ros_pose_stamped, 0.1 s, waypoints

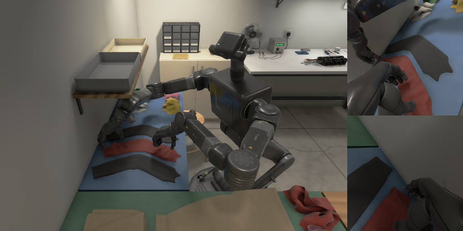R 667 -101 846, 2 0 -100, 100 4 2, 72, tips 15 3 125, 21 90 125, 4 90 125, -13 91 122, -28 93 108. L 432 14 851, 2 -2 -100, -58 81 -3, 52, tips 15 -13 124, 21 -80 125, 4 -80 125, -12 -81 122, -28 -83 110. Base. Camera 702 760 1538, -32 -77 -55, -92 39 0
right_pose: {position: {x: 0.6673, y: -0.1006, z: 0.8464}, orientation: {x: 0.694, y: 0.720, z: 0.006, w: 0.006}}
right_gripper: {position: 0.0721}
right_thumb: {thumb_x: 0.0149, thumb_y: 0.0032, thumb_z: 0.1246}
right_index: {index_x: 0.0207, index_y: 0.0904, index_z: 0.1252}
right_middle: {middle_x: 0.0041, middle_y: 0.0902, middle_z: 0.1253}
right_ring: {ring_x: -0.0126, ring_y: 0.0911, ring_z: 0.1219}
right_little: {little_x: -0.0275, little_y: 0.0928, little_z: 0.1079}
left_pose: {position: {x: 0.4317, y: 0.0145, z: 0.8512}, orientation: {x: -0.305, y: 0.952, z: -0.012, w: 0.004}}
left_gripper: {position: 0.0516}
left_thumb: {thumb_x: 0.0149, thumb_y: -0.0134, thumb_z: 0.1245}
left_index: {index_x: 0.0209, index_y: -0.0800, index_z: 0.1251}
left_middle: {middle_x: 0.0041, middle_y: -0.0800, middle_z: 0.1255}
left_ring: {ring_x: -0.0123, ring_y: -0.0805, ring_z: 0.1219}
left_little: {little_x: -0.0277, little_y: -0.0826, little_z: 0.1095}
base: {forward: 0.0000, left: 0.0000, turn_left: 0.000}

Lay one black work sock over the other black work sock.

right_pose: {position: {x: 0.6749, y: -0.0821, z: 0.8464}, orientation: {x: 0.692, y: 0.722, z: 0.004, w: 0.005}}
right_gripper: {position: 0.0676}
right_thumb: {thumb_x: 0.0149, thumb_y: 0.0072, thumb_z: 0.1245}
right_index: {index_x: 0.0207, index_y: 0.0882, index_z: 0.1254}
right_middle: {middle_x: 0.0041, middle_y: 0.0890, middle_z: 0.1253}
right_ring: {ring_x: -0.0126, ring_y: 0.0872, ring_z: 0.1219}
right_little: {little_x: -0.0275, little_y: 0.0888, little_z: 0.1089}
left_pose: {position: {x: 0.4394, y: 0.0330, z: 0.8512}, orientation: {x: -0.306, y: 0.952, z: -0.018, w: 0.004}}
left_gripper: {position: 0.0509}
left_thumb: {thumb_x: 0.0150, thumb_y: -0.0132, thumb_z: 0.1245}
left_index: {index_x: 0.0208, index_y: -0.0802, index_z: 0.1252}
left_middle: {middle_x: 0.0041, middle_y: -0.0801, middle_z: 0.1254}
left_ring: {ring_x: -0.0126, ring_y: -0.0798, ring_z: 0.1219}
left_little: {little_x: -0.0278, little_y: -0.0828, little_z: 0.1095}
base: {forward: -0.0002, left: -0.0001, turn_left: 0.000}
